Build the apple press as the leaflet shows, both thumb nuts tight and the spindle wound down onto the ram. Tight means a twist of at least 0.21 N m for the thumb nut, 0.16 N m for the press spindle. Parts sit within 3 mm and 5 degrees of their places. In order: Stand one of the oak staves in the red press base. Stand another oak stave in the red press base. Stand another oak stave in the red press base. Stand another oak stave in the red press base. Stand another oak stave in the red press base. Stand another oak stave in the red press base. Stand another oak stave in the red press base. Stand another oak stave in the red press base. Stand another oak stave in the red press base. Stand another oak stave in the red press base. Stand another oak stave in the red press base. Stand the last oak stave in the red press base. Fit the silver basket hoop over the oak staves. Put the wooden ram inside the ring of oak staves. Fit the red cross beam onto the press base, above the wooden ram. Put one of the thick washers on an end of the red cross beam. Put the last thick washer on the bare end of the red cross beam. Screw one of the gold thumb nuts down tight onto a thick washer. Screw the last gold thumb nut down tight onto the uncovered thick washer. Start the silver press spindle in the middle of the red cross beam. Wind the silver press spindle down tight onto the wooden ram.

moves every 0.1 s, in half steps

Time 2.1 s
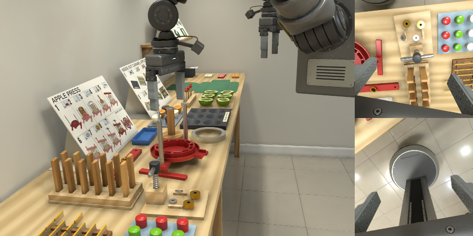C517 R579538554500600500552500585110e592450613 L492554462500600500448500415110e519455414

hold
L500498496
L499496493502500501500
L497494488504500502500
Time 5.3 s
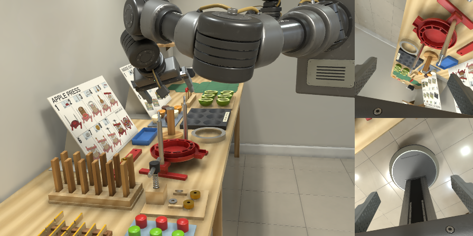C517 R579538554500600500552500585110e592450613 L493552482527568568404524515110e520511387

L503494558503530514500e451488549
L502506551493526510500e448480556
L498514540485520509500e450474557
L494518530482514507500e458464552
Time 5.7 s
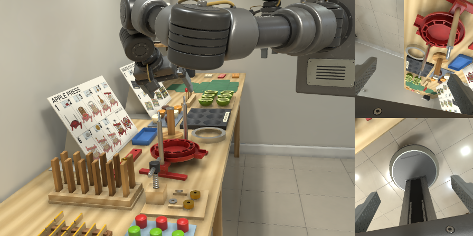C517 R579538554500600500552500585110e592449613 L494553491534574559407518531110e509508398

L489520521476510509500e463454552
L485518511474508511500e467452551
L482514501473506512500e475448548
L477510492472504514500e482444542
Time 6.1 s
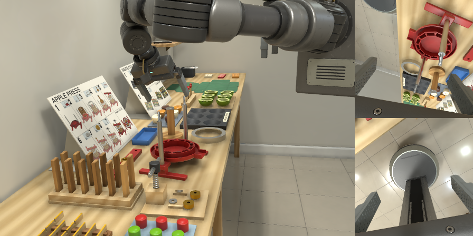C517 R579538554500600500552500585110e592449613 L491557493531584545407517533110e502498409

R500500500 L472504484471502516500e488436543
L469498476471500516500e493440536
L467494471473498517500e498440534
L468490469474496515500e503440529
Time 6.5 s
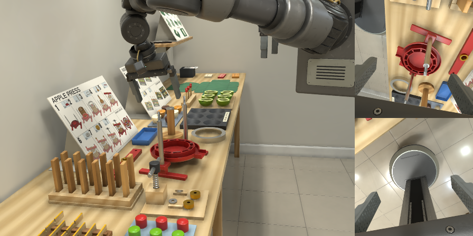C517 R579538554500600500552500585110e592449613 L484557488520595525405512530110e501486417

L467484466476496516500e506442527
L467482464478496517500e509446524
L469480465480496516500e512452518
L473478467481496514500e513456516
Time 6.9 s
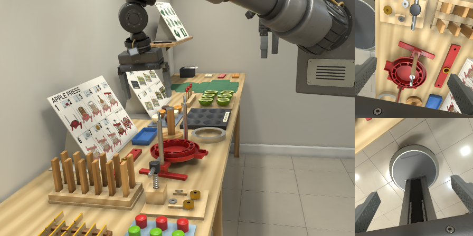C517 R579538554500600500552500585110e592449613 L477553481509599511403506525110e503475421

L475478467485494511500e512462514
L480480470487494510500e511468511
L484484476490496509500e509474508
L487486479491498507500e508480508
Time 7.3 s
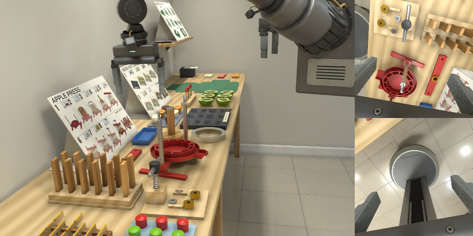C517 R579538554500600500552500585110e592449613 L473549475502600503402501522110e505468423

L491490485493498506500e506484507
L494494493
L499498497
hold
hold
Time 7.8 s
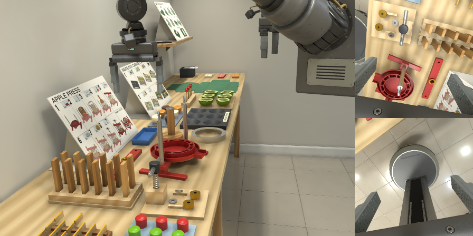C517 R579538554500600500552500585110e592449613 L472548474500600500402500521110e506466424

L492520494500500500460
L486544487498500499460
L477568482498500499460
L470582479500500500460
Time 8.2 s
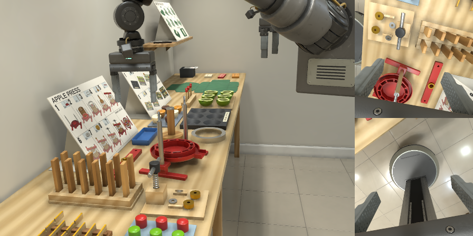C517 R580538554500600500552500585110e592449613 L469556471500600500402500521082e504470424

L469588476502500501460e479560489
L472588475499500502460e477572488
L473586476499500502472e480568491
L473584476e483564495
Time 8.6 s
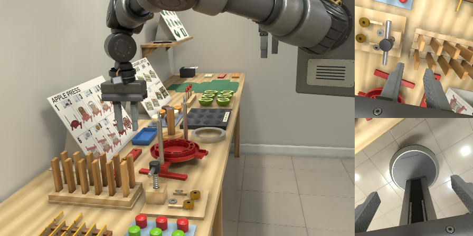C517 R579538554500600500552500585110e592449613 L463574467500600499402500521025e499484422

L476570481e487556495
L482552486
L491528492
hold
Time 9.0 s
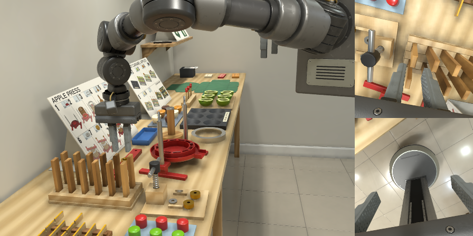C517 R579538554500600500552500585110e592449613 L459585463500600500402500521025e497492422

hold
hold
hold
L499518502e496520498
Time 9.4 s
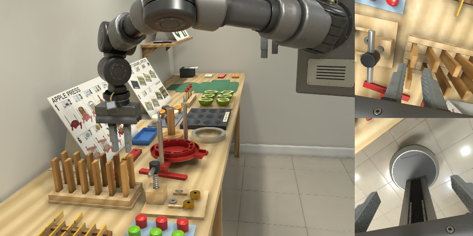C517 R579538554500600500552500585110e592449613 L459585463500600500402500521025e497492422

L499534502e494534499
L500546500
L500546500
L502542501
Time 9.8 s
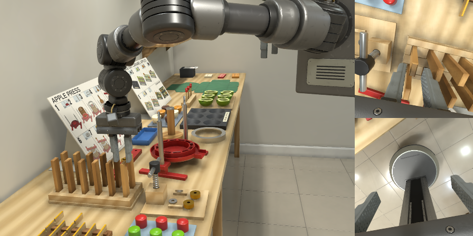C517 R579538554500600500552500585110e592449613 L459594463500600500402500521025e496498422

L502536501
L500522500
hold
hold
